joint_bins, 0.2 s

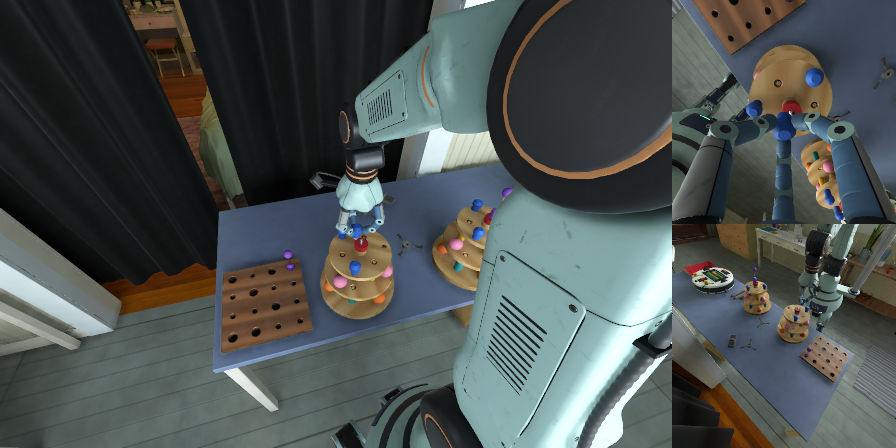R joints 12 2 116 2 53 61, 371 -80 280, 1 0 -100, 26 -97 0, 21, tips 0 -17 146, 15 9 146, -18 10 146. Torso joints 277. Base. Camera 40 170 745, 58 -34 -74, -51 -86 0

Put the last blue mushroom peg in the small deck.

153 129 126 132 130 101 12 128 128 128 128 128 128 128 128 128 128 128 128 128
